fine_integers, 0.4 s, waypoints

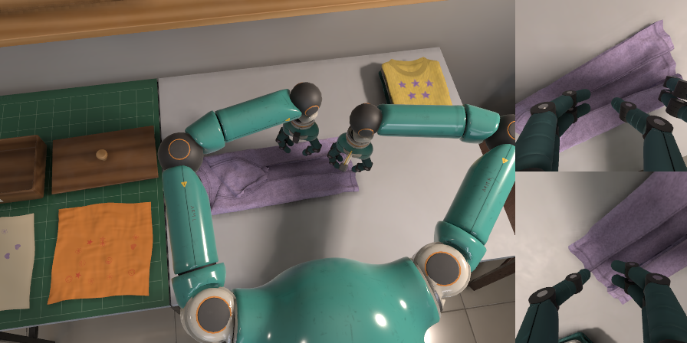R 442 -171 65, 1 -1 -100, 60 80 0, 29, tips 0 -24 145, 12 22 147, -12 23 147. L 501 -45 89, 0 -1 -100, -54 -84 1, 29, tips 0 23 145, 12 -23 146, -12 -23 146. Base. Camera -27 165 1140, 41 -8 -91, -18 -98 0
44210,-17095,6464,9896,29679,-108,2930,0,-2392,14527,1152,2242,14684,-1151,2254,14672,50143,-4520,8934,30050,-8821,10,2917,0,2344,14521,1151,-2288,14611,-1151,-2279,14611,0,0,0

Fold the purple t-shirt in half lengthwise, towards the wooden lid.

41966,-17016,5843,2374,30885,-116,2959,0,-2382,14528,1151,2262,14710,-1151,2296,14682,52911,-13787,7405,31306,-2021,98,2958,0,2375,14530,1151,-2323,14621,-1152,-2315,14620,-15,0,0
